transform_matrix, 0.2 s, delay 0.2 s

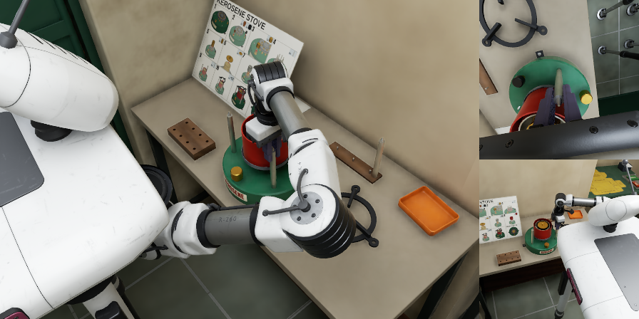R 586 61 985, 0 0 -100, -100 -5 0, 14. Base. Camera 151 -546 1773, 34 59 -73, 82 -56 -8
matrix: 0.052 -0.999 0.001 0.586 -0.999 -0.052 0.001 0.061 -0.001 -0.001 -1.000 0.985; gripper: 0.014
base: 0.000 0.000 0.000

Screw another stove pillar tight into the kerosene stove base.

matrix: -0.016 -1.000 0.001 0.586 -1.000 0.016 0.003 0.061 -0.003 -0.001 -1.000 0.985; gripper: 0.026
